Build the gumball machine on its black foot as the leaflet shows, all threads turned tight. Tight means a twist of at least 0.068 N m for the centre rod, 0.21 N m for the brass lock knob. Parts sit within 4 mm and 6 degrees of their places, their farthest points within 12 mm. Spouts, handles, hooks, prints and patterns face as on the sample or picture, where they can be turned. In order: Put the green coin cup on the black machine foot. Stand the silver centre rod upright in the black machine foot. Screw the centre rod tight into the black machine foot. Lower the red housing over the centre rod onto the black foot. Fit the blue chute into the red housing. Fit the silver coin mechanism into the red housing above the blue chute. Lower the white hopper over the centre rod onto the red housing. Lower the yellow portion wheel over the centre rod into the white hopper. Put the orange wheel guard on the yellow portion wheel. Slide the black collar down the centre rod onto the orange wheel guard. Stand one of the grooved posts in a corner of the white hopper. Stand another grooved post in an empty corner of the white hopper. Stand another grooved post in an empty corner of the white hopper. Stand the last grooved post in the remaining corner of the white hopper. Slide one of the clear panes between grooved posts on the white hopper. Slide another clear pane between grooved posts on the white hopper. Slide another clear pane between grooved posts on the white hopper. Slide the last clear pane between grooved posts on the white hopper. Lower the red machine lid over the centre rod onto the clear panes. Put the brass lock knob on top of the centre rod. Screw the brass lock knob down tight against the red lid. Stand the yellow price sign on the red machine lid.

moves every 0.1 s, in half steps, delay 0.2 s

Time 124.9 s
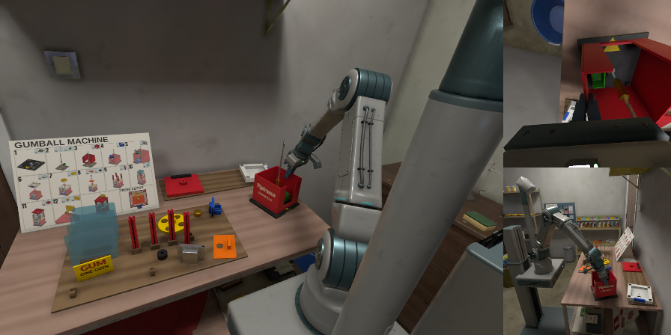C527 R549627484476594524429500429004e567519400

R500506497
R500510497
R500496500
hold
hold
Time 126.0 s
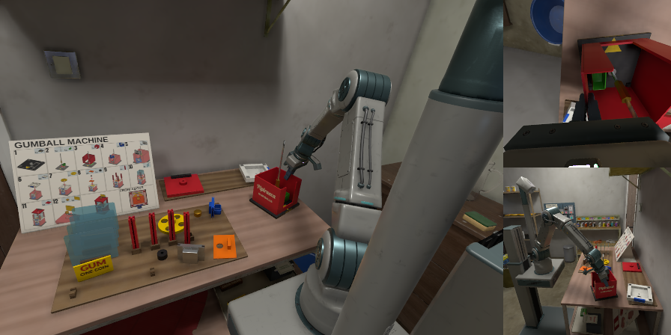C527 R549628485476594524429500429016e568519401

hold
hold
hold
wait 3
R500482500
R499460499
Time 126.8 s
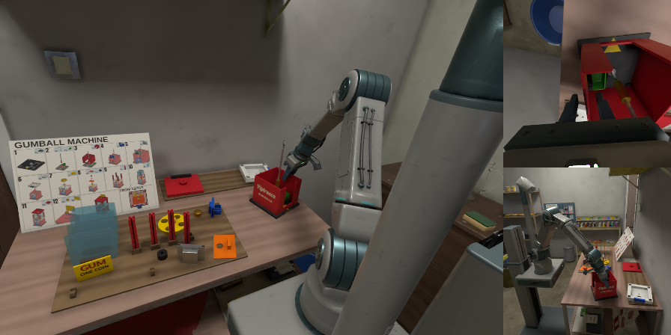C527 R549628484476594524429500429034e568519401

R499428499
R499406499
R500384500
R499374499
R497368500
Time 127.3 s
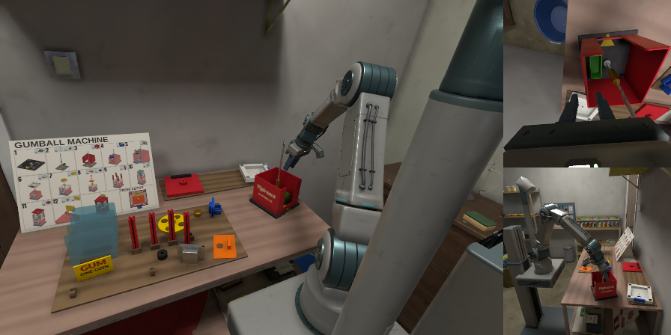C527 R549609484476594524429500429034e566513392

R494372497499496499500
R483384491500484497500
R469402482501472496500
R452432474504458493500
R443458466506448492500
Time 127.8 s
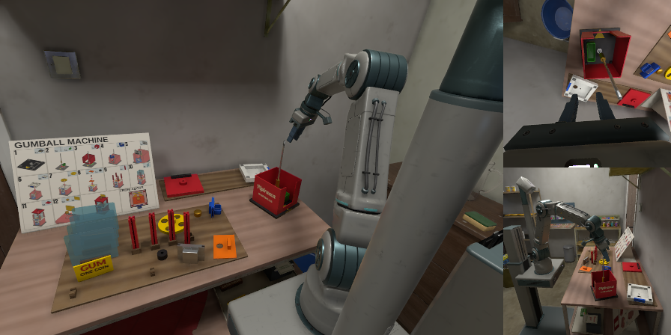C527 R545578483476594522437502423034e563508383

R434486461504438490500
R429506458504434490500
R427526456504432490500
R427536456506432489500
R430546456506432489500
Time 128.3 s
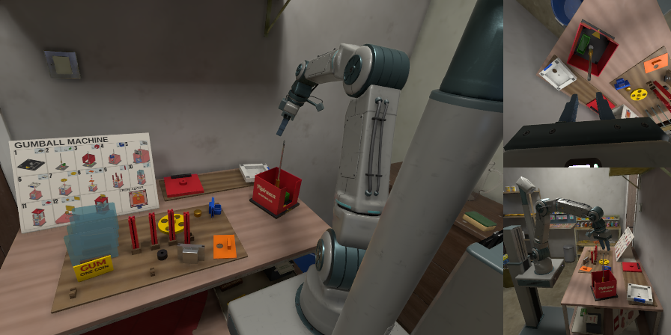C527 R529575473474596513486509401034e560507380

R430554456506434489497
R430560456506434489500
R430564456506432489500
R430568456506432489500
R430572456504432490500
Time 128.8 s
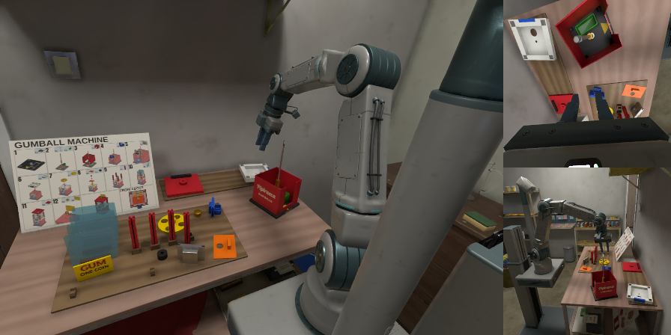C527 R511589461480598503545512412031e556508382

R431574458506434489500
R431574458506434489500
R431576458506434489500
R431576458506432489500
R430578459506432489500
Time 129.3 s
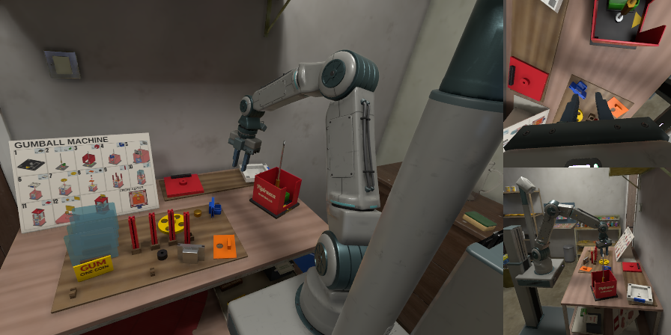C527 R493608450489599498588509454031e550512390

R431578461506434489500
R440578464504442490500
R451576469503452492500
R468562481503470494500
R485544493501484499500
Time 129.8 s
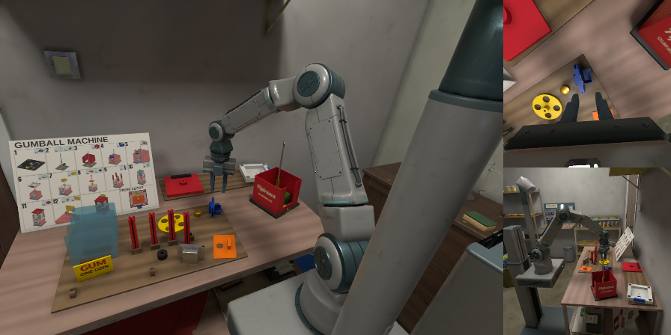C527 R477628441500600499600500507031e538521400

R497520497
R501506499
R500500500
hold
hold
hold
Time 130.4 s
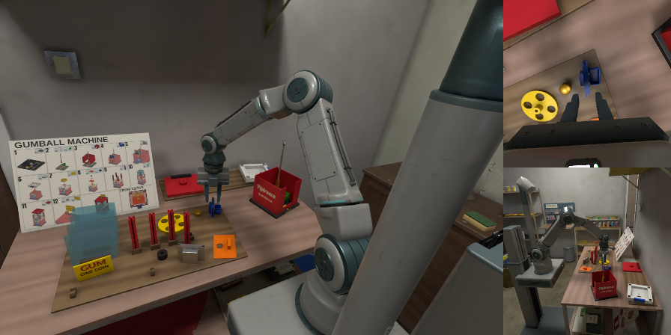C527 R475634440500600500599500514031e535524402

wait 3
R500520500
R501540501
R501550501
R501544501
R501526499
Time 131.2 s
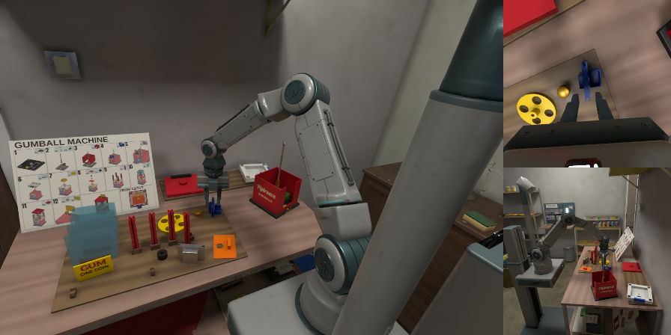C527 R475641440500600500599500514031e534527405

R500510500
hold
R500500500501500499470
hold
hold
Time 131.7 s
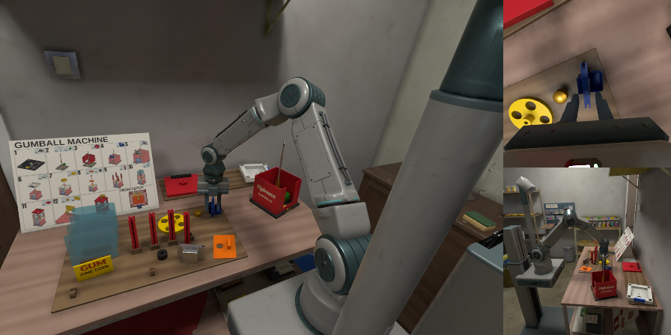C527 R475644440501600500599499514012e532528406

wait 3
R500480500
R500456500
R503422500
R509400497500502500500
R526390492500508500500
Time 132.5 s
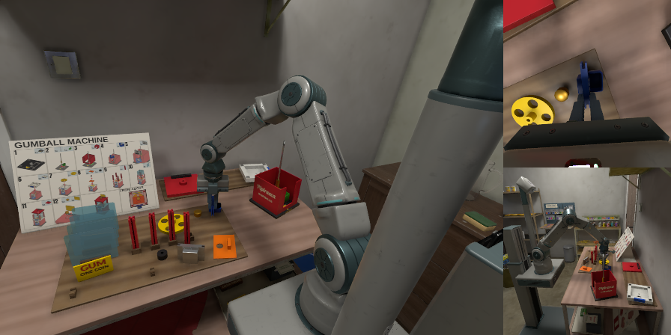C527 R475639440501600500599499514010e535524403

R548398484499516501500
R580422476499526501500
R604446469500536500500
R622466465500542500500
R629476464499544499500
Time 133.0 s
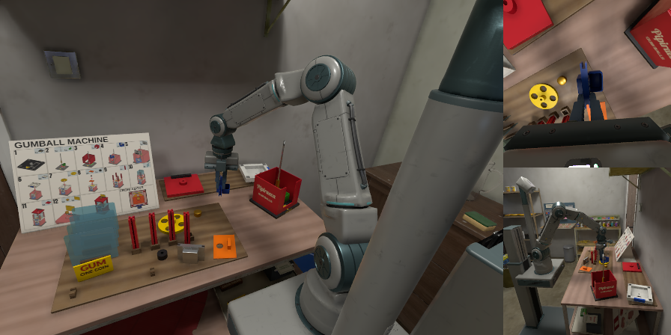C527 R487615436500600500600500500010e547510385

R635482473499544499500
R635482484499546499500
R629482507500548500500
R620482532500546500500
R601484567500540500500
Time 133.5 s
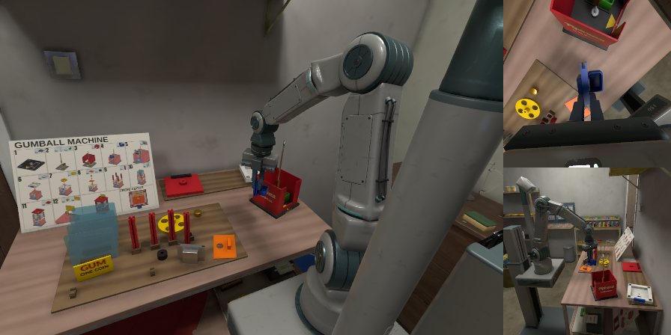C527 R517609430500600500594500465010e555502367

R582488591500534497500
R562500599500530497500
R546510591501524499500
R529520564501516501500
R516526534500508500500
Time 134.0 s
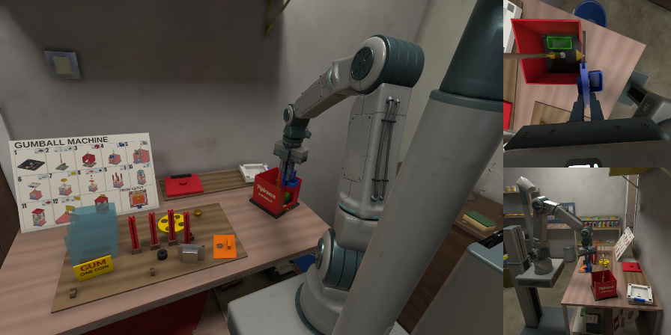C527 R542607448500600499575499433010e562505376

R505520511
hold
hold
R500498500
hold
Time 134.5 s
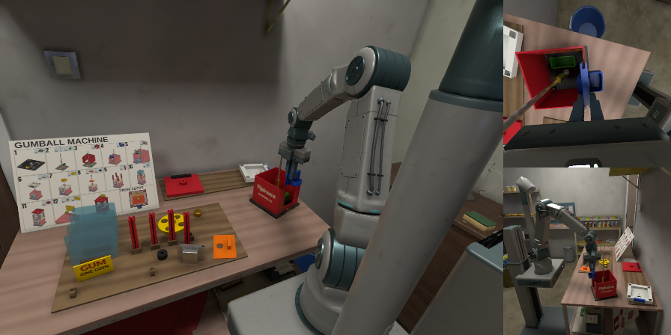C527 R546611455500600499571499430010e563508381

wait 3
R500500500
R500504500
R500506500
R500508500
R500508500
R500508500
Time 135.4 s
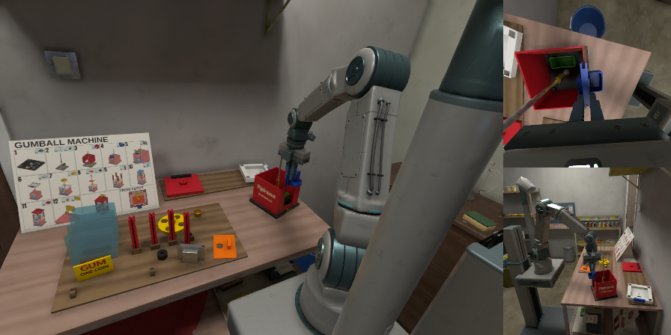C527 R545612455500600499571499430010e563508382

R500508500
R500508500
R500506500
hold
hold
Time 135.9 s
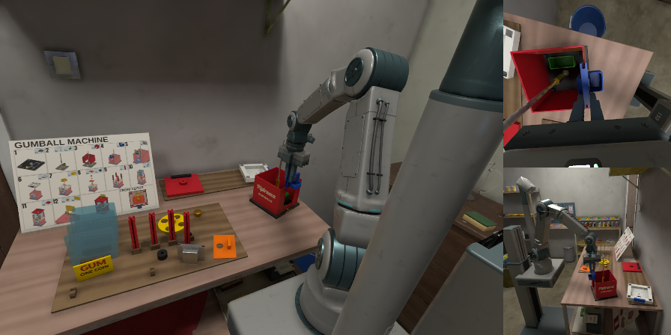C527 R545614455500600499571499430010e563508383

hold
R500506500
R500516500
R500530500
R500542500
R500552500
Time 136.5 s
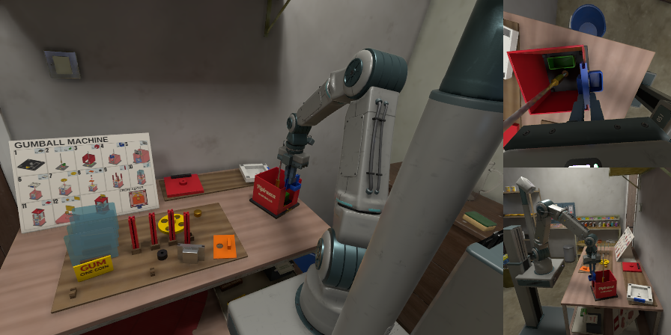C527 R545618455500600499571499430010e563509385

R501558501
R500560500
R500558500
R500548500501502499500
R500540500
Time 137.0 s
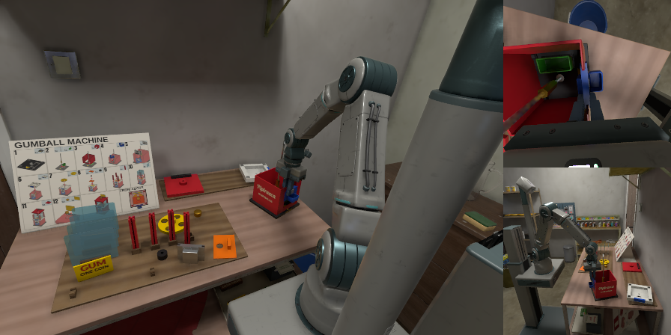C527 R545632455500600499571499430010e563514393

R500526500
R500516500
hold
R500502500
hold
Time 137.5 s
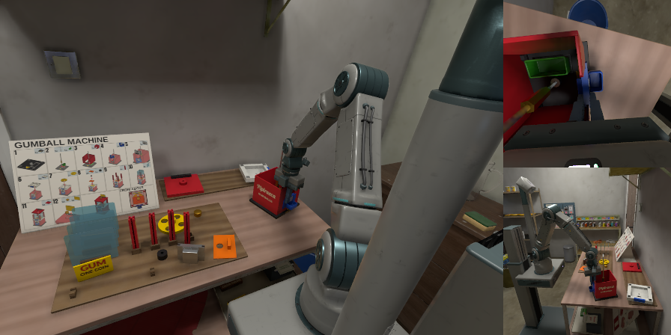C527 R545638455500600500571499429010e563516397

hold
R500500500
hold
hold
hold
R500500500500500500521
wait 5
R500482500
R500458500
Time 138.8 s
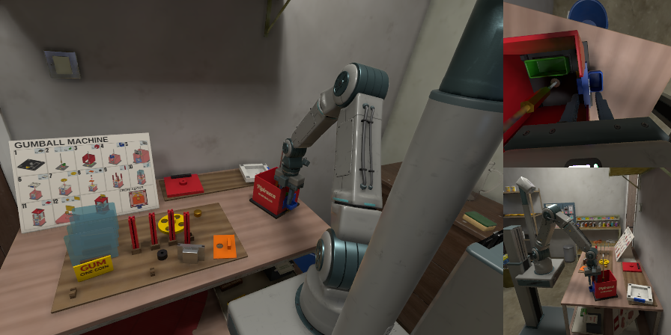C527 R545639455500600500571499429031e563516397

R500426500
R499406499
R496408496500506500500
R490424490500514500500
R481452480499532501500
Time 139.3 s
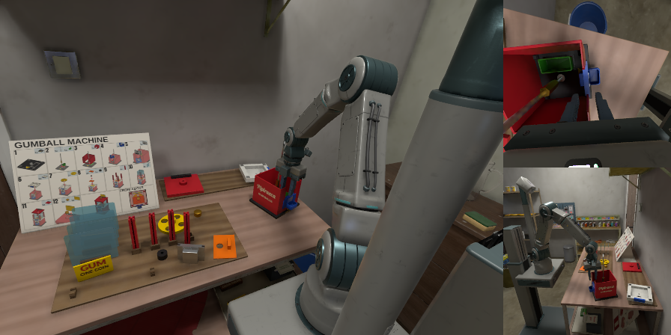C527 R545623455501600500570500429031e563510386

R469472471499548501500
R461490463500562500500
R456498457500568500500
R454504455500572500500
R454506455500574500500
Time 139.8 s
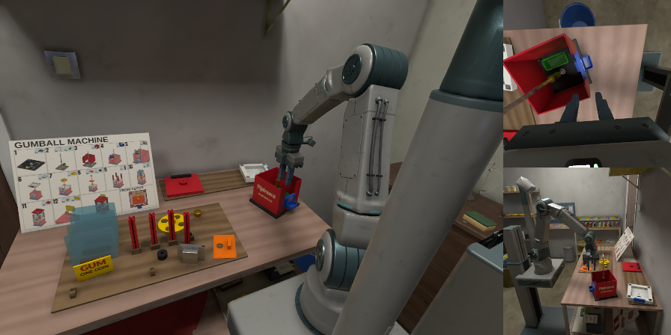C527 R538614448500600500538500408031e558506377

R454510455499574501500
R454508455499574501500
R456508457500574500500
R454508455500574500500
R454508455500574500500
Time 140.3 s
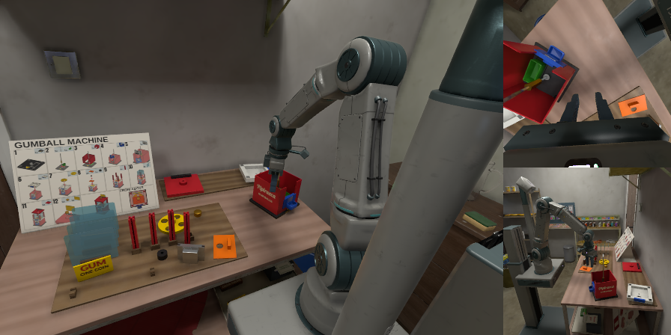C527 R527615437500600500475500403031e553504371

R454508455499574501500
R454508455499572501500
R456508454499572501500
R456510454500574500500
R456510454500574500500
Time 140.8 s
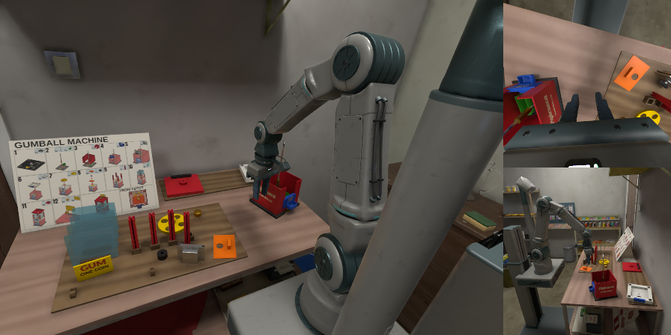C527 R515617425500600500421500438031e549503366

R454508453500574500500
R453508454499574501500
R454508455499574501500
R456508454499574501500
R456508454500574500500
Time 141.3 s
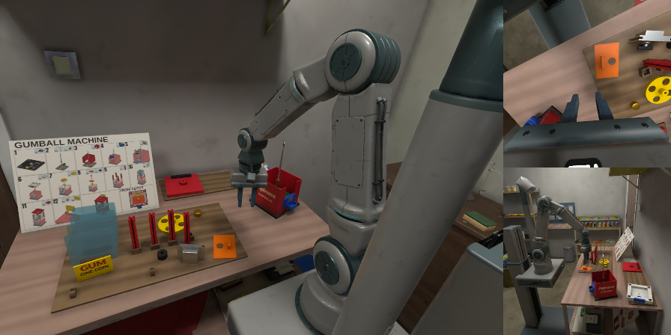C527 R503620414500600500400500499031e545503363

R456508454500574500500
R454508455499574501500
R454508453499574501500
R454508453500574500500
R456510454500574500500
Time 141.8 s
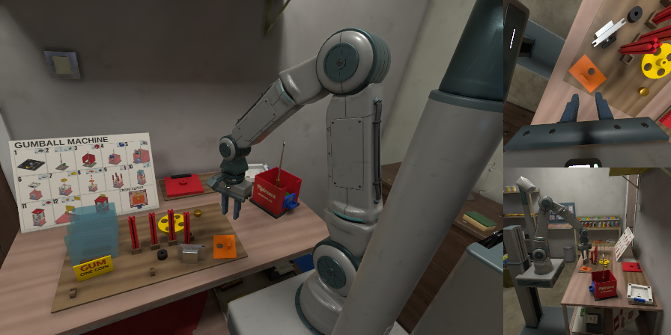C527 R492622402500600500420500560031e541503361

R454512455499574501500
R456514457499572501500
R458518460500566500500
R465526464500556500500
R476530476500540500500
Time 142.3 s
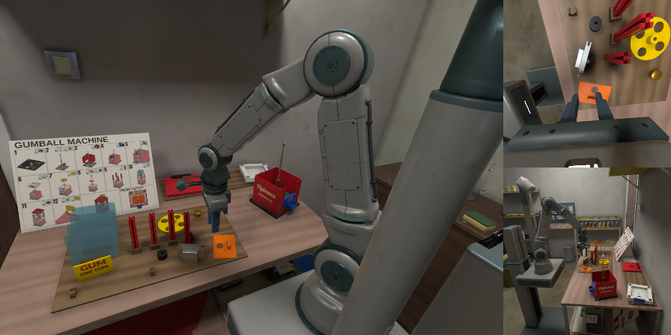C527 R480625390500600500472500596031e534504360

R487532487500524500500
R494520494
hold
hold
hold
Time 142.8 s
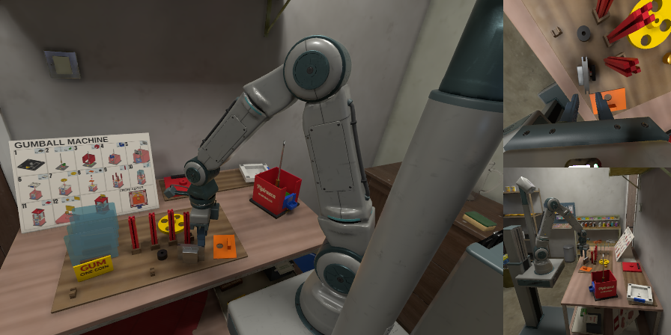C527 R475631386501600500497500600031e528506361

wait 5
R501512501
R500526503
R499542501
R499548501
R500542500
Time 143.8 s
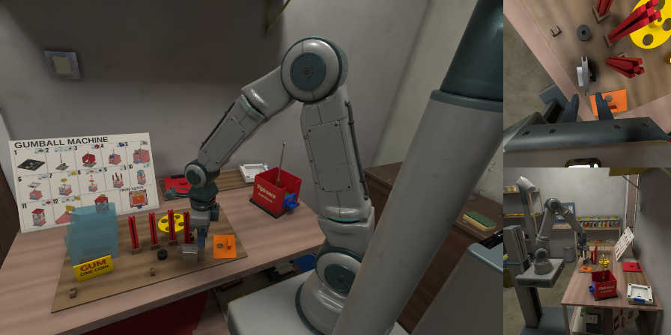C527 R476635386501600500497500600031e525508363

R500530500
R499516499
hold
R500500500
R501498501500500500469
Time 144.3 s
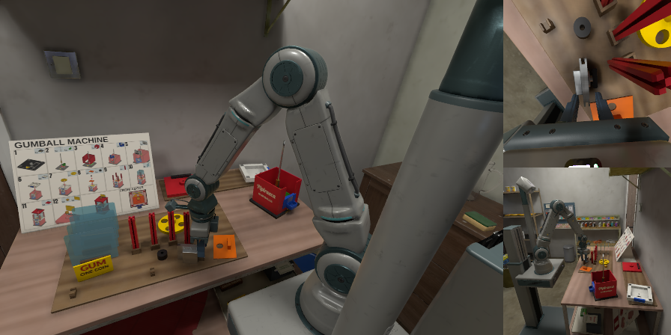C527 R475643386501600500497500600031e520511365

hold
R500500500
hold
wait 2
R500482500
R500458500
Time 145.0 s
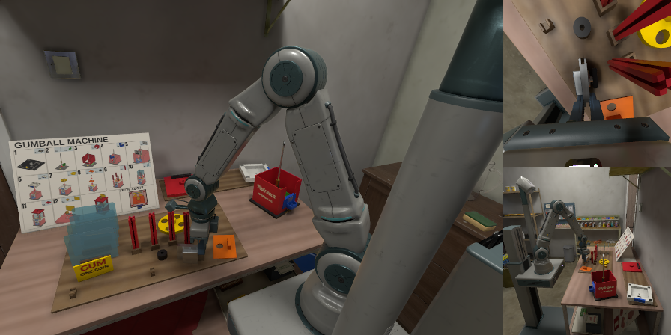C527 R475643386501600500497500600010e520511365

R500424500
R504400501500496503500
R511394509500484503500
R519406517500470500500
R528430529500454500500
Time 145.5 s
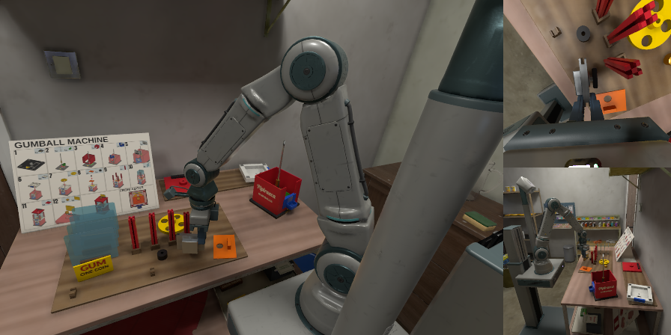C527 R476626386500600500494500600010e533504358

R535452536500442500500
R542472540500434500500
R544484543500430500500
R544492543500428500500
R544492543500428500500
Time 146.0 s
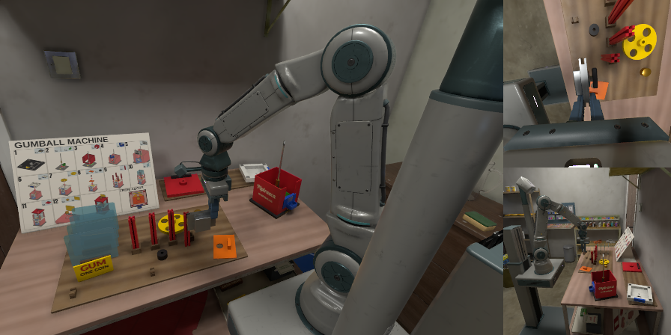C527 R484613394500600500450500587010e543501355

R543492542500428500500
R543492542500430500500
R543494542500430500500
R544494543500428500500
R544492543501428501500
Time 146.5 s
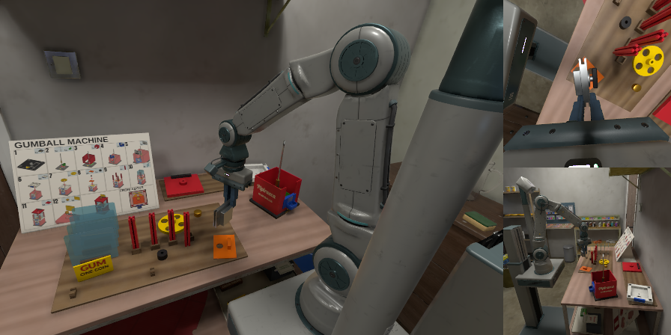C527 R495611405500600500409500540010e547501356

R544492543501428501500
R543492542500428500500
R543492545501428499500
R543492545501428499500
R544492543500428500500
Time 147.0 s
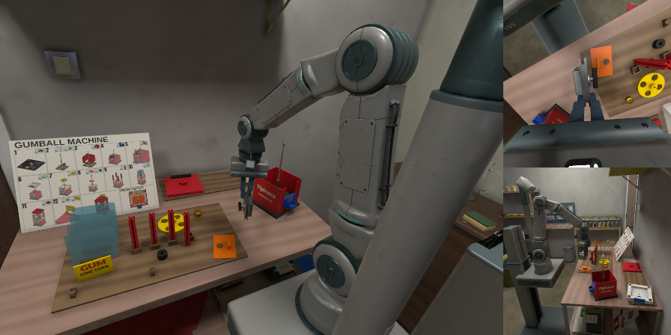C527 R507609416500600500402500478010e549501357

R543492542500430500500
R544492543500430500500
R544490543501428499500
R544492543501428499500
R543492542500428500500
